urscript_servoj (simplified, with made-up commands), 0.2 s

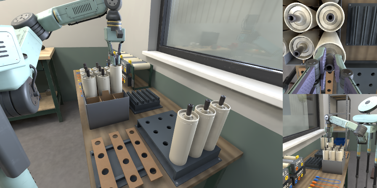R joints -39 114 65 104 60 106 66, 618 -141 254, 0 1 -100, 63 -77 0, 13. Torso joints 604. Base. Camera -2 -407 403, 88 18 -44, 22 -97 5
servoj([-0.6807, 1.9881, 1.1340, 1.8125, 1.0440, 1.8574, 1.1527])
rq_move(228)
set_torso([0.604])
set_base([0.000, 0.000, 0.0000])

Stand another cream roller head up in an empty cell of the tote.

servoj([-0.6924, 1.9454, 1.1723, 1.8759, 1.0828, 1.8122, 1.1358])
rq_move(255)
set_base([0.000, 0.000, 0.0001])
